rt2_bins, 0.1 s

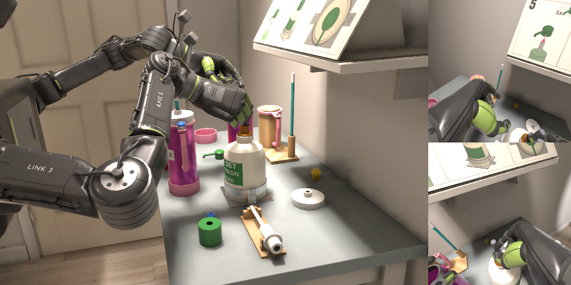R 597 -66 213, 52 53 -67, 71 -70 0, 0, tips 15 36 124, 16 58 126, 7 43 70, -10 40 62, -21 40 56. L 600 42 259, 47 -57 -68, -78 -63 -1, 34, tips 14 -13 124, 15 -81 126, 7 -44 74, -10 -40 66, -22 -39 59. Base. Camera 377 -855 446, 17 92 -34, 98 -20 -5

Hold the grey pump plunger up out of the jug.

0 128 128 128 128 128 128 254 128 128 128 128 128 128 128 128 127 128 128 127 128 128 128 128 128 128 128 128 128 165 128 128 128 128 128 128 128 128 128 128 128 128 128 128 128 128 128 128
